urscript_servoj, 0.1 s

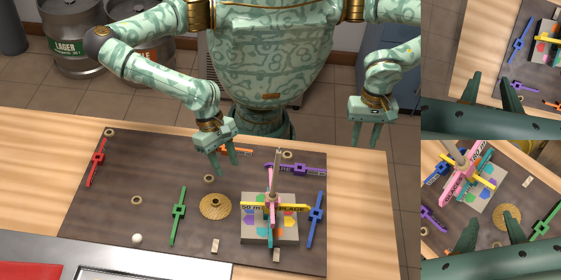R joints 115 56 -112 122 -120 64 -164, 504 -189 946, 37 27 -89, 60 -80 0, 44. L joints 122 40 -105 108 124 -93 84, 510 161 1012, 19 -4 -98, -20 -98 0, 34. Torso joints 271. Base. Camera 1269 -294 1890, -67 6 -74, 9 100 -1
servoj([2.0116, 0.9793, -1.9461, 2.1265, -2.0952, 1.1142, -2.8603]) # right
rq_move(154) # right
servoj([2.1248, 0.6932, -1.8269, 1.8935, 2.1652, -1.6299, 1.4657]) # left
rq_move(177) # left
set_torso([0.271])
set_base([0.000, 0.000, 0.0000])

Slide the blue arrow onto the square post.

servoj([2.0579, 0.9961, -1.9756, 2.1053, -2.0126, 1.2132, -2.9826]) # right
servoj([1.9888, 0.6466, -1.8217, 1.9175, 1.9156, -1.4994, 1.4506]) # left
set_base([0.000, 0.000, -0.0001])
